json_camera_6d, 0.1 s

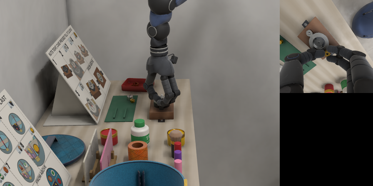R 74 35 1605, 5 93 35, 65 24 -72, 3, tips 0 -15 158, 15 10 159, -15 11 160. Base. Camera 1459, -5 -93 -36
{"arm": {"position": [0.074, 0.035, 1.605], "rotation": [0.760, -0.265, 0.594, 0.649, 0.240, -0.722], "gripper": 0.003, "thumb": [0.000, -0.015, 0.158], "index": [0.015, 0.010, 0.159], "middle": [-0.015, 0.011, 0.160]}, "base": [0.000, 0.000, 0.000]}

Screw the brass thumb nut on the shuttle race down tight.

{"arm": {"position": [0.074, 0.035, 1.605], "rotation": [0.958, -0.144, 0.249, 0.283, 0.325, -0.902], "gripper": 0.000, "thumb": [0.000, -0.010, 0.155], "index": [0.015, 0.006, 0.157], "middle": [-0.015, 0.006, 0.158]}, "base": [0.000, 0.000, 0.000]}
